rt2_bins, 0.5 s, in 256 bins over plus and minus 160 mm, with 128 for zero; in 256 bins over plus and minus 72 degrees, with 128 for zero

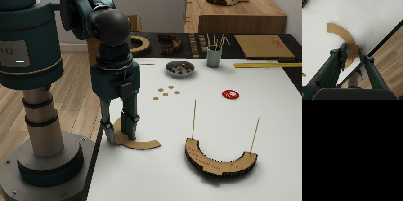R 620 487 24, 0 0 -100, 60 -80 0, 43. Camera 1329 596 589, -84 -2 -54, -3 100 0

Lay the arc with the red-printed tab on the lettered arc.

0 132 134 164 128 128 128 193
